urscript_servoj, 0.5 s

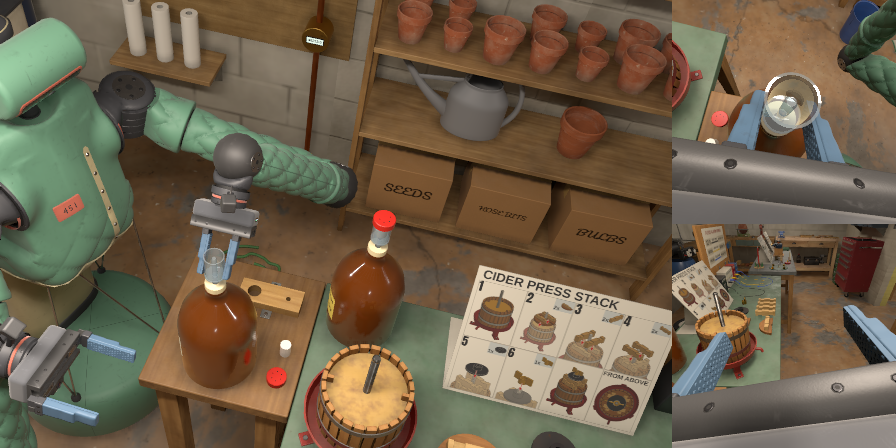R joints 44 30 17 139 -130 95 -2, 620 -379 401, 96 28 -8, 30 -92 24, 110. L joints 75 20 -41 124 -98 94 21, 586 -88 326, 21 -66 -72, -95 -30 0, 37. Torso joints 449. Camera 1038 -636 1294, -25 60 -76, 86 49 11
servoj([0.7652, 0.5197, 0.2997, 2.4274, -2.2681, 1.6538, -0.0290]) # right
rq_move(0) # right
servoj([1.3019, 0.3525, -0.7192, 2.1607, -1.7049, 1.6329, 0.3602]) # left
rq_move(170) # left
set_torso([0.449])

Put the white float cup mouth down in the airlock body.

servoj([0.7707, 0.5217, 0.2993, 2.4284, -2.2661, 1.6573, -0.0256]) # right
servoj([1.3084, 0.3503, -0.7263, 2.1592, -1.6959, 1.6468, 0.3670]) # left
rq_move(121) # left
set_torso([0.448])
